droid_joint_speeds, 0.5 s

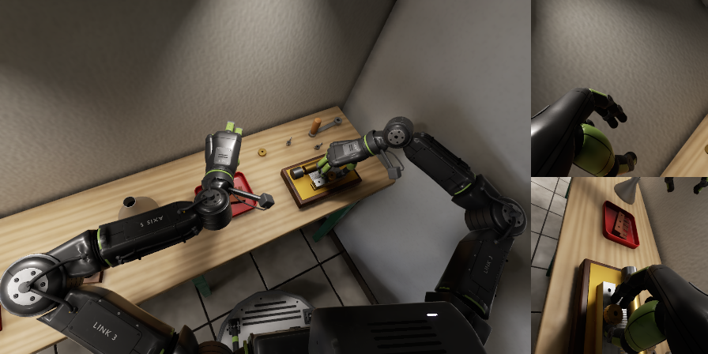R joints 98 48 -87 91 120 -70 -42, 488 -149 88, 1 1 -100, 11 99 1, 30, tips 15 24 124, 24 69 125, 6 69 125, -10 40 66, -22 39 59. L joints 114 56 -97 130 33 -65 80, 520 145 211, 64 -9 -76, -75 17 -64, 42, tips 15 -19 124, 24 -75 126, 6 -75 125, -10 -40 66, -22 -39 59. Torso joints 246. Base. Camera 111 175 799, 47 -15 -87, -12 -99 10

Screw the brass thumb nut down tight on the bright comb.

[0.01, 0.01, -0.01, 0.03, -0.03, 0.02, 0.06, 0.79, -0.001, 0.010, 0.000, 0.000, -0.010, 0.000, 0.000, -0.010, 0.000, 0.000, 0.000, 0.000, 0.000, 0.000, 0.000, 0.00, 0.00, 0.00, 0.00, 0.00, 0.00, 0.00, 0.56, 0.000, 0.000, 0.000, 0.000, 0.000, 0.000, 0.000, 0.000, 0.000, 0.000, 0.000, 0.000, 0.000, 0.000, 0.000, 0.000, 0.000, 0.000, 0.000]
